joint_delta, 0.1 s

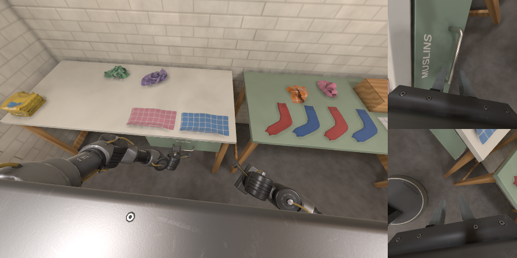R joints 2 38 -54 129 -7 -85 10, 330 -197 902, 42 0 -91, 78 -51 36, 30. L joints 42 15 -117 63 9 -48 19, 506 145 713, 64 -1 -77, -77 1 -64, 28. Torso joints 915. Base. Head 6 57. Camera 119 7 1597, 54 5 -84, 10 -99 0

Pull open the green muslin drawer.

L496493503481497511501500 E500500
